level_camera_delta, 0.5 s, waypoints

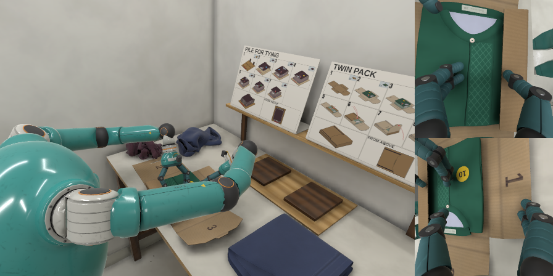R 28 698 914, -49 84 23, 80 33 50, 126, tips 0 -74 146, 12 73 147, -12 71 147. L -140 709 912, 16 87 -47, -84 -13 -52, 70, tips 0 44 144, 12 -43 146, -12 -44 145. Base. Camera 757, 0 47 89, 100 1 0

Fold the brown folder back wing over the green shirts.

R503508502i500500500m500505499 L499506500499500501501t500499499i500500500m500497501 B500500500
